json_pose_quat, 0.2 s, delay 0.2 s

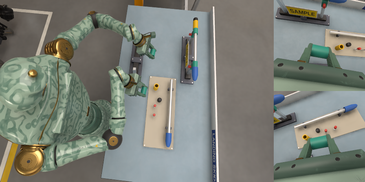R 478 122 1076, 64 -10 -76, -15 -99 0, 40. L 515 361 1074, 62 -9 -78, -15 -99 -1, 40. Base. Camera 454 -124 1933, -2 27 -96, 100 8 0
{"right": {"position": [0.478, 0.122, 1.076], "rotation": [0.028, 0.935, -0.071, 0.347], "gripper": 0.040}, "left": {"position": [0.515, 0.361, 1.074], "rotation": [0.020, 0.940, -0.072, 0.332], "gripper": 0.040}, "base": [0.000, 0.000, 0.000]}

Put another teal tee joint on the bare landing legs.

{"right": {"position": [0.478, 0.121, 1.076], "rotation": [0.029, 0.935, -0.072, 0.347], "gripper": 0.030}, "left": {"position": [0.515, 0.360, 1.074], "gripper": 0.029}, "base": [-0.005, 0.015, 0.015]}
